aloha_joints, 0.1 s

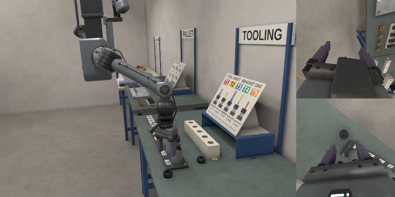R joints -14 95 -18 75 -60 12 37, 296 -710 942, 0 0 -100, -66 76 0, 61. L joints 45 143 -74 131 -56 16 154, 100 581 1108, 0 0 -100, 91 -41 0, 94. Torso joints 507. Base. Camera 69 -1671 1446, 15 96 -25, 98 -17 -5
[0.782, 2.495, -1.296, 2.281, -0.976, 0.286, 2.680, 1.00, -0.247, 1.652, -0.316, 1.311, -1.043, 0.217, 0.651, 0.65, 0.507, 0.000, 0.000, 0.000]

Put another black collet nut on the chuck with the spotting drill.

[0.782, 2.493, -1.297, 2.281, -0.975, 0.285, 2.681, 1.00, -0.089, 1.447, -0.261, 1.153, -1.199, 0.027, 0.366, 0.65, 0.508, 0.000, 0.000, 0.000]
